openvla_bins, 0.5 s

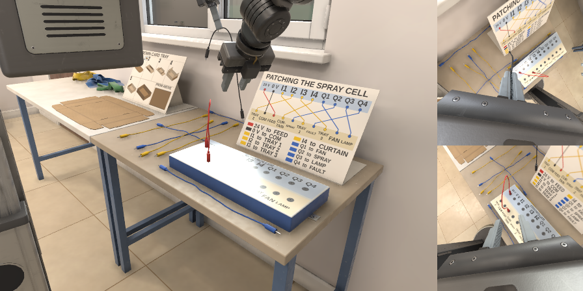R 37 -148 741, -23 45 86, 94 -13 32, 36. L 0 -407 1031, 30 92 23, -10 28 -96, 2. Base. Camera 1208, 1 -92 -40

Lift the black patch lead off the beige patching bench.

128 128 128 128 128 128 83 128 128 128 128 128 127 0 128 128 128
